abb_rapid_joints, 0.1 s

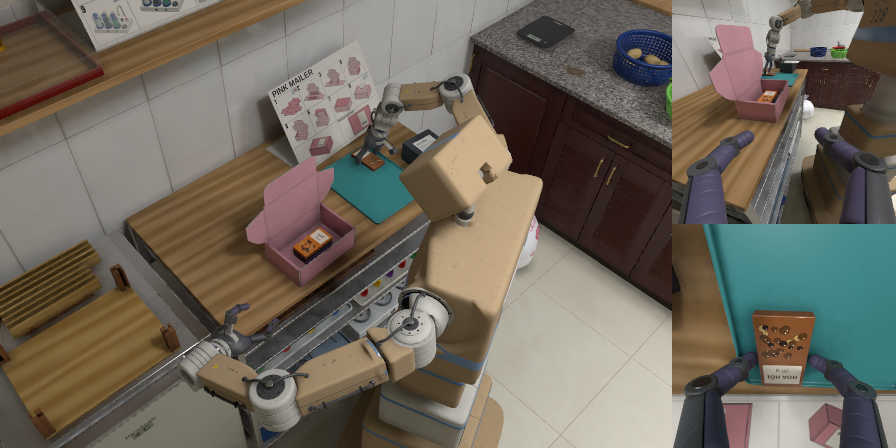R joints 98 62 -120 75 -53 -2 38, 462 -551 23, 29 -11 -95, 38 93 0, 59, tips 0 -38 146, 0 38 147. L joints 82 53 -95 68 -51 70 117, 421 244 167, -10 -95 -31, -99 10 0, 70, tips 0 44 146, 0 -43 147. Torso joints 519. Base. Camera -117 958 1484, 28 -60 -75, -91 -42 0
T_ROB_R: MoveAbsJ [97.7,61.8,-120.0,75.5,-52.9,-1.9,37.7], vmax, fine, tool0;
T_ROB_R: g_MoveTo 59.2;
T_ROB_R: Set_thumb [0.0,-38.3,146.2];
T_ROB_R: Set_index [0.0,37.5,146.7];
T_ROB_L: MoveAbsJ [82.2,53.5,-95.0,68.3,-51.4,69.7,116.9], vmax, fine, tool0;
T_ROB_L: g_MoveTo 70.3;
T_ROB_L: Set_thumb [0.0,43.9,146.5];
T_ROB_L: Set_index [0.0,-43.0,146.7];
Set_torso [518.8];
Set_base [0.0,0.0,0.0];

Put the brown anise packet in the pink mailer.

T_ROB_R: MoveAbsJ [97.8,62.0,-120.0,75.3,-52.9,-1.8,37.4], vmax, fine, tool0;
T_ROB_R: g_MoveTo 50.1;
T_ROB_R: Set_thumb [0.0,-33.3,146.2];
T_ROB_R: Set_index [0.0,32.5,146.7];
T_ROB_L: g_MoveTo 70.1;
T_ROB_L: Set_thumb [0.0,43.2,146.9];
T_ROB_L: Set_index [0.0,-42.7,146.7];
